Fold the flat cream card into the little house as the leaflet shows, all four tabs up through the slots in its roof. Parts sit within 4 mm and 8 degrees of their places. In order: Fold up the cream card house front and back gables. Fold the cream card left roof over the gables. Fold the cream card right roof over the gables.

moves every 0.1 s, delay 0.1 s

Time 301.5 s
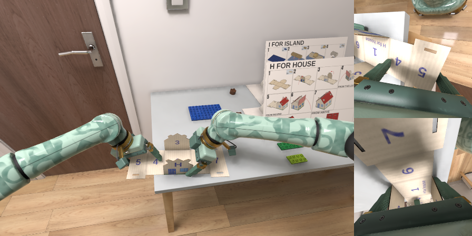C544 R505636330453588498504500400110e594569302 L467640331540592501408540498109e398580276 E491544

hold
R500500500500501500500
R500500499500502500500
R500499499500502500500
hold
hold
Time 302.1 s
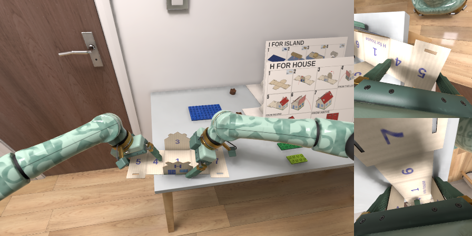C544 R505636330453588499502500400110e595569302 L467640331540592501408540498109e398580276 E491544

R500500500500500500497
R500500499500500500496
hold
R500499500500500500497
R500499500
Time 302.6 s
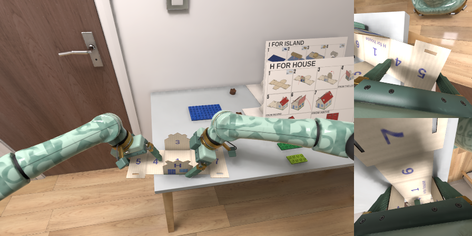C544 R505636330453588499502500400103e595569302 L467640331540592501408540498109e398580276 E491544

R500499500500500500497
hold
hold
R500500499
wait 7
L505494499
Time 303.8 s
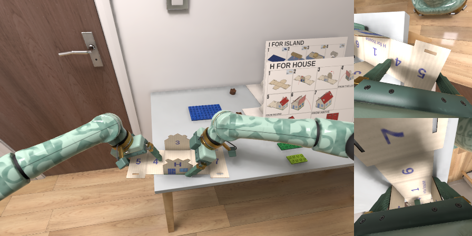C544 R505636330453588499502500400101e595569302 L467640331540592501408540498109e399580276 E491544

L509486500500501500500
L511474500501501500500
L513463500502500500500
L519459499504499499500
L523462499505498499500
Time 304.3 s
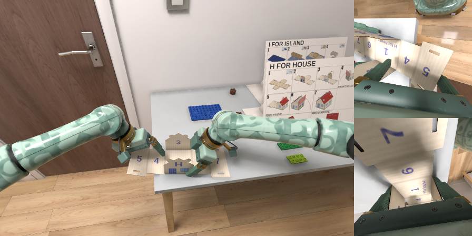C544 R506636330453588499502500400102e595569302 L472628332540592504408540499110e398573280 E491544

L523467499507497498500
L520473499508496497478
L515479500508496495500
L512485500508496492465
L513490499507497491500
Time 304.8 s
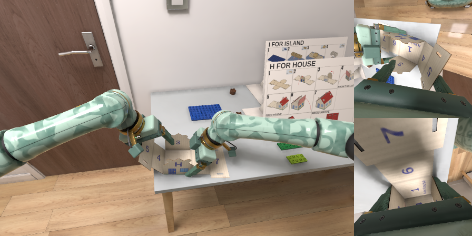C544 R505636330453588499502500400102e595569302 L483613332544588519411545499073e398570281 E491544

L516493499505498491486
L518495499502499494500
L517497500500500498490
L514500500500500500500
L512501499
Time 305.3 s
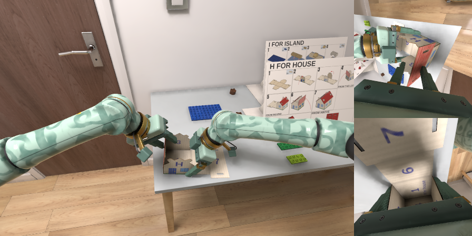C544 R505636330453588499502500400102e595569302 L491610332552582525416554499040e401573282 E491544

L510502499
L509503499
L506505500
L503506500
hold
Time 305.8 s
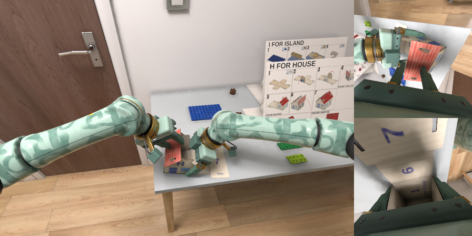C544 R506636330453588499502500400102e595569302 L495612332552582525416554499040e404574283 E491544

hold
L502502499
hold
R499500500500500500490 L500501499500500499500
R499500500500500500490 L491495499500500497500
R499500500500500500508 L481489499500500496500
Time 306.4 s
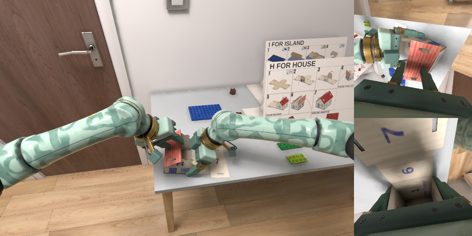C544 R505636330453588499502500400101e594569302 L494611331553581525416555499040e402574282 E491544

L477493500500500496500
R501499499 L481502500500500497460
R509493499 L491505500
R517486500500501499500 L499505500
R525480500499502497500 L503507499
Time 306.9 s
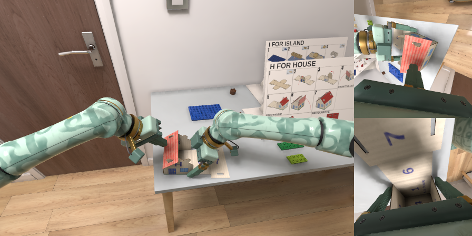C544 R509633330454589499501500400109e598567301 L486611331556579525419558499000e396575277 E491544

R529479500498506495500 L503509499
R525485500494516494500 L503510500
R518493500490526492500 L503510500
R515497500489531491500 L503509499
R515498500489532491500 L502508499
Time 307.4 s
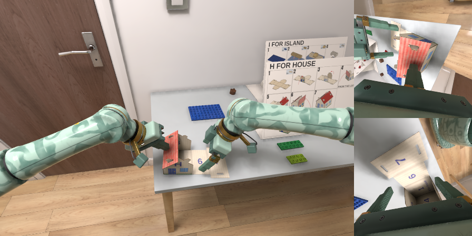C544 R521626331466594502465490407109e603559299 L488617331556579525419558499000e398578277 E491544

R514498499489531492500e497488505
R512500499489531492500e494488507 L501504500
R511502501491532492500
R509503501492532492500
R507505501494533492500
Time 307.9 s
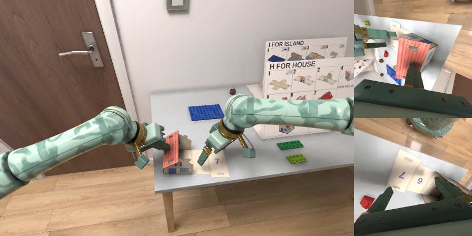C544 R528627331483599501417486446109e601554302 L488617332557578525419559499000e398579277 E491544

R504506502495533492500
R503507502496532493500
R502508502496528494500
R501512501498518496500
R500515500499508498500
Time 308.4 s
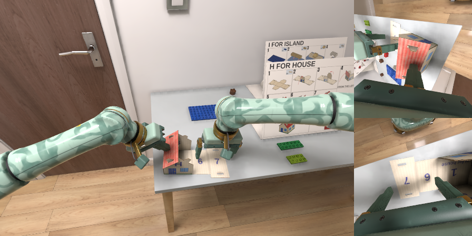C544 R529632332496600500400496496109e595554306 L488617332557578525419559499000e398579277 E491544

R500515500
R500512500
R500507500
R500502500
hold
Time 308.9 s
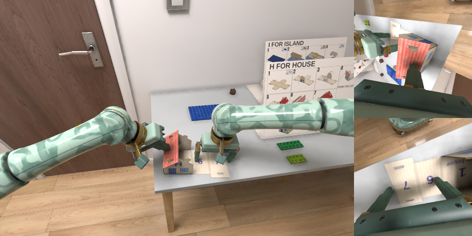C544 R530637332497600500400497498109e593557307 L488617332557578526419559499000e398579277 E491544

hold
R495500500
R491499501
R493499501
hold
R496496500
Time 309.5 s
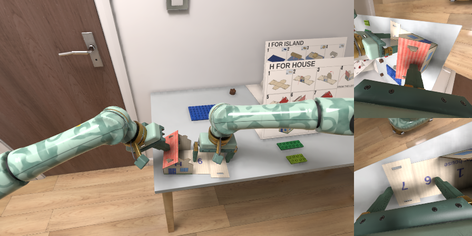C544 R528637332498600500400498498110e592557307 L488617332557578525419559499000e398579277 E491544

R497494500
R500496500
R503499500
R503502500
R501504500
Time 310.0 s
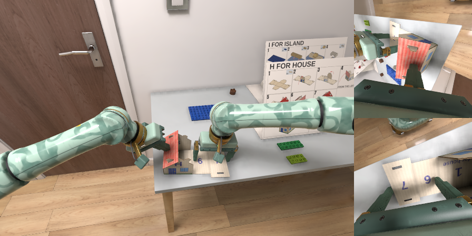C544 R529635332497600500400497498109e593556307 L488617332557578525419559499000e398579277 E491544

R497503500
R494499500500500502500
R495493500500500507500
R496486500500500513500
R495478500500500515500
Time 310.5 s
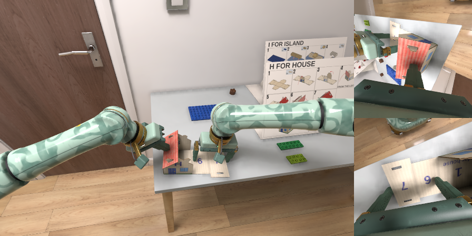C544 R528635332491600499400491498110e597557305 L488617332556578525419559499000e398579277 E491544

R493473500500500513500
R488471500500500508500
R485471500
R481471499
R477472499500500499500e484482513 L501504499
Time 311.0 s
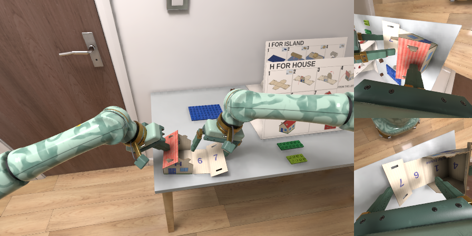C544 R523620332476597499403476499110e599551304 L488617332557578526419559499000e398579277 E491544

R473474500
R475480500
R500499500500500498500
R527520500500500495500
R536535500500500493500
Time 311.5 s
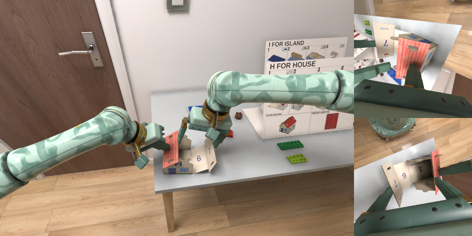C544 R517613332480598500402480499110e595547307 L488617332557578526419559499000e398579277 E491544

R532542500500500492500
R521543500500500492500
R511539500500500494500
R504524500
hold
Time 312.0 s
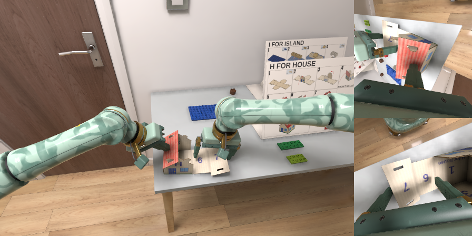C544 R528634332493600499400493499109e595556306 L488617332557578526419559499000e398579276 E491544

hold
hold
R492498500500500501500
R485495499500500502500
R482483499500500505500
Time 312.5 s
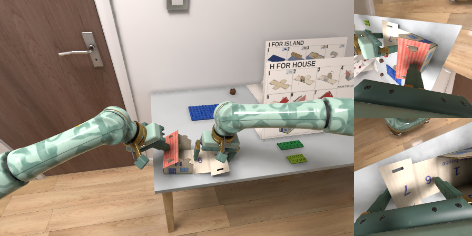C544 R526634332492600499400492499109e593556307 L488617332557578526419559499000e398579276 E491544

R482470500501500508500
R479466500504500512500
R478468499507501515500
R481471499508502516500
R486474500508503516478
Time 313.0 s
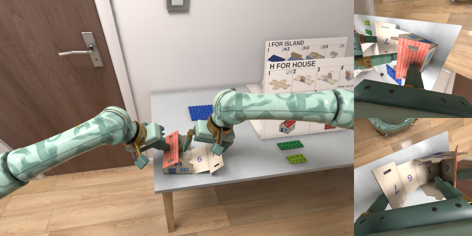C544 R515619332472596507404472498110e599552304 L488617332557578526419559499000e398579276 E491544

R490480500509504516500
R491485500508504515471
R488490499506503512500
R484493499504502510486
R481497499502501506500
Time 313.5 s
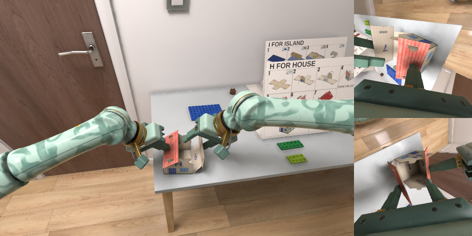C544 R508611331449583522414448499051e605556299 L488617332557578526419559499000e398579277 E491544

R481500500501500502490
R486502500
R491502500e493500505
R494505500e494500504
R495508500
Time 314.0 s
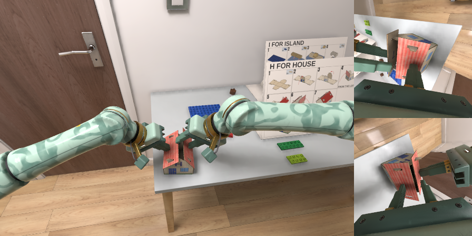C544 R501611331447581523416445498040e599557303 L488617332557578526419559499000e398579276 E491544

R497506500
hold
hold
R505494497 L498494497500500502510
R510487495500500500505 L495484495500500503506
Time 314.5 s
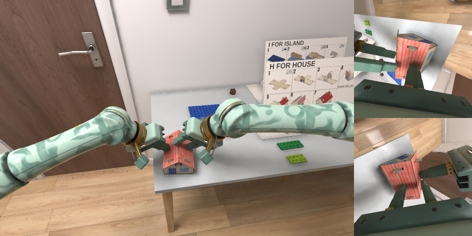C544 R500613331447581523416446498039e600558302 L488617331556579525419559499000e397578277 E491544

R515480492500500498500 L493473494500500504500
R518476489500500496515 L490470491500500505531
R523472486500500493500 L486468487500500509500
R527468482500500489514 L482466483499500512540
R528467481500500487500 L480464480499500513530
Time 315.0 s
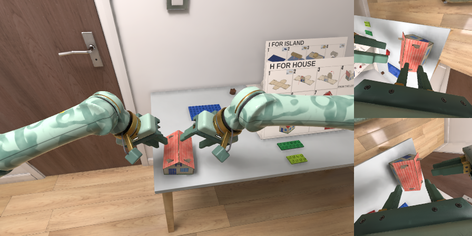C544 R510600325453585523412452498072e607547298 L482602326547585526413549499045e393564280 E491544

R526469482500500488506 L480465480499501513533
R521476486499500490500 L483472484499501511500
R515483490499500493500 L487479488499500508500
R508491495500500496500 L492488493500500505500
R503497498500500498500 Le501498501
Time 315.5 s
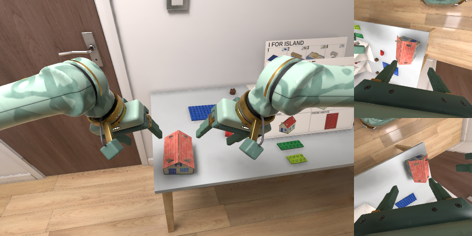C544 R521587318468592524405468498079e610537295 L474587318530592525405531499079e389549281 E491544

hold
hold
hold
hold
hold
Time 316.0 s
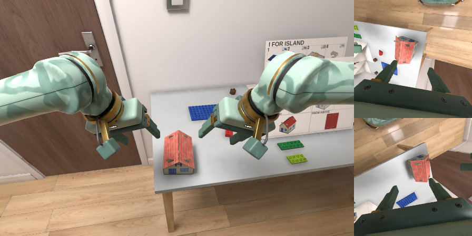C544 R522587318469592524405469498079e610537295 L473587318529592525405530499079e390549281 E491544

hold
hold
hold
hold
hold
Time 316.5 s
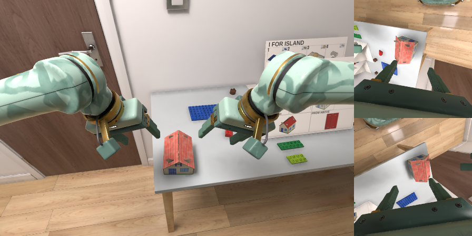C544 R522587318469592524405469498079e610537295 L473587318529592525405530499079e390549281 E491544

done
